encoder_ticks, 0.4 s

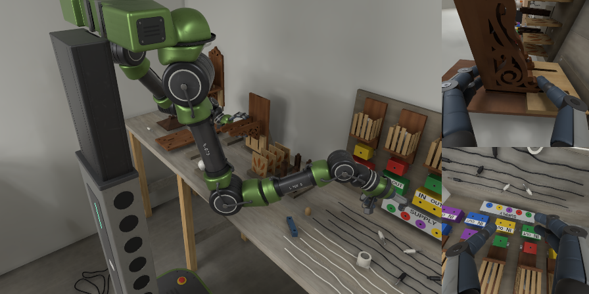R joints 42 8 108 -6 -53 -135, 539 -580 1035, 60 -6 -79, -22 95 -24, 63, tips 0 -41 145, 12 39 146, -12 39 146. L joints 24 33 41 50 -84 -107, 653 236 947, 31 -95 0, 0 0 -100, 86, tips 0 43 145, 12 -59 146, -12 -60 146. Torso joints 703. Base. Camera -332 -938 1711, 50 71 -50, 81 -59 -3
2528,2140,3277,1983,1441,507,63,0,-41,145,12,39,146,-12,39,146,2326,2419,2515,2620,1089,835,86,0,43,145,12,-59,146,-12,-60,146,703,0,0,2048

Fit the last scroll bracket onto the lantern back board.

2530,2138,3281,1985,1440,505,63,0,-40,146,12,40,147,-12,40,147,2328,2407,2548,2618,1072,853,99,0,56,145,12,-68,146,-12,-68,146,703,0,0,2048
